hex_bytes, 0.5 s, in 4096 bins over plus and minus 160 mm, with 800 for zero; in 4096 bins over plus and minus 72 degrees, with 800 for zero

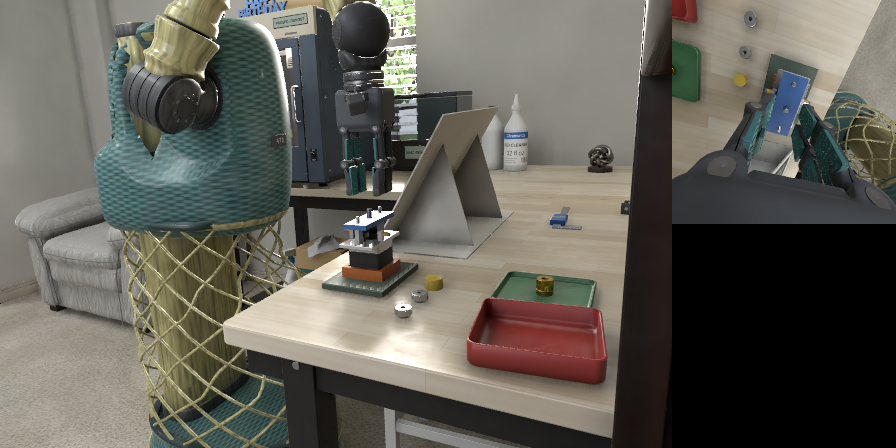R 46 126 813, 1 100 -1, -86 1 50, 34. Camera 1054, -1 23 97, 100 6 0

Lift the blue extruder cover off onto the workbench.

7F4812803800800800B21
